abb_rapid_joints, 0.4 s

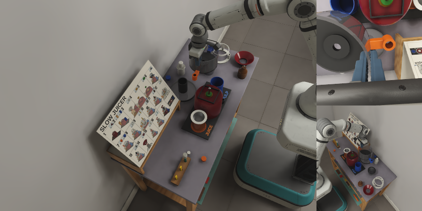R joints -3 29 93 0 58 5, 619 32 307, 0 0 -100, 4 100 0, 4. Torso joints 542. Camera 349 774 1177, 33 -43 -84, -89 -45 -12
MoveAbsJ [-3.2,28.6,93.5,0.3,57.7,5.1], vmax, fine, tool0;
g_MoveTo 4.4;
Set_torso [541.5];

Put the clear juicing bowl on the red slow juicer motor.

MoveAbsJ [-13.2,22.3,101.6,-0.2,56.1,15.3], vmax, fine, tool0;
g_MoveTo 0.0;
